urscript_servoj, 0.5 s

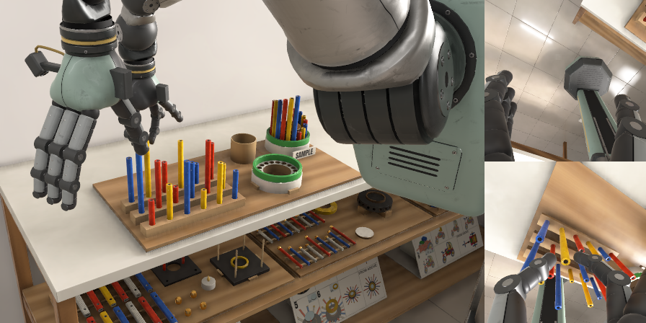R joints 107 3 -123 71 -68 24 -120, 609 -48 167, 1 -7 -100, 14 -99 7, 22, tips 0 -21 145, 23 103 129, 0 19 146, -23 103 129. L joints -15 136 27 134 -59 33 -110, 389 292 323, 0 0 -100, 0 -100 0, 126, tips 0 76 145, 23 -74 147, 0 -74 147, -23 -74 147. Torso joints 768. Base. Camera -40 701 633, 43 -78 -46, -86 -51 5
servoj([1.8660, 0.0454, -2.1532, 1.2451, -1.1797, 0.4225, -2.0894]) # right
rq_move(211) # right
set_thumb([0.000, -0.021, 0.145]) # right
set_index([0.023, 0.103, 0.129]) # right
set_middle([0.000, 0.019, 0.146]) # right
set_ring([-0.023, 0.103, 0.129]) # right
servoj([-0.2615, 2.3717, 0.4640, 2.3348, -1.0299, 0.5803, -1.9115]) # left
rq_move(0) # left
set_thumb([0.000, 0.076, 0.145]) # left
set_index([0.023, -0.074, 0.147]) # left
set_middle([0.000, -0.074, 0.147]) # left
set_ring([-0.023, -0.074, 0.147]) # left
set_torso([0.768])
set_base([0.000, 0.000, 0.0000])

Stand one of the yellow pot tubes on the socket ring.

servoj([1.8652, 0.0483, -2.1541, 1.2470, -1.1784, 0.4209, -2.0901]) # right
rq_move(233) # right
set_thumb([0.000, -0.015, 0.145]) # right
set_index([0.023, 0.102, 0.129]) # right
set_middle([0.000, 0.014, 0.146]) # right
set_ring([-0.023, 0.102, 0.129]) # right
set_base([0.000, 0.000, 0.0002])
